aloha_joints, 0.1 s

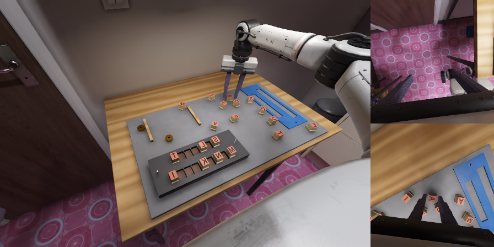R joints 91 49 -94 52 -88 88 40, 568 -465 49, 0 0 -100, -60 -80 0, 38. L joints 66 71 -45 123 96 -112 51, 350 330 140, 0 0 -100, 0 -100 0, 128. Torso joints 291. Base. Head -25 47. Camera 142 -34 460, 62 -29 -73, -42 -91 0
[1.153, 1.247, -0.793, 2.154, 1.676, -1.958, 0.882, 1.00, 1.587, 0.857, -1.640, 0.916, -1.528, 1.534, 0.706, 0.30, 0.291, 0.000, 0.000, 0.000, -0.438, 0.820]

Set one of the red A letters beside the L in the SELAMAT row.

[1.153, 1.248, -0.793, 2.154, 1.676, -1.958, 0.882, 1.00, 1.572, 0.858, -1.640, 0.917, -1.529, 1.518, 0.706, 0.30, 0.292, 0.000, 0.000, 0.000, -0.436, 0.820]
